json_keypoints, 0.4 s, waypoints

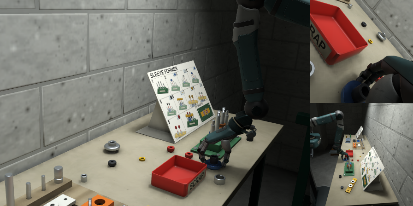R 429 56 22, 0 0 -100, 99 11 0, 50, tips 16 15 124, 24 79 125, 6 80 125. Base. Camera 268 1162 555, 32 -90 -29, -93 -35 6
{"arm": {"points": [429.5, 56.3, 141.5, 394.5, 52.6, 21.6, 464.1, 60.2, 21.5], "thumb": [16.1, 14.6, 124.5], "index": [24.3, 79.4, 125.4], "middle": [6.0, 79.8, 125.3]}, "base": [0.0, 0.0, 0.000]}

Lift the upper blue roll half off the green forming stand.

{"arm": {"points": [428.9, 56.1, 145.6, 390.1, 52.0, 25.7, 467.3, 60.3, 25.6], "thumb": [15.9, 9.9, 124.5], "index": [23.9, 83.9, 125.3], "middle": [6.0, 84.4, 125.3]}}
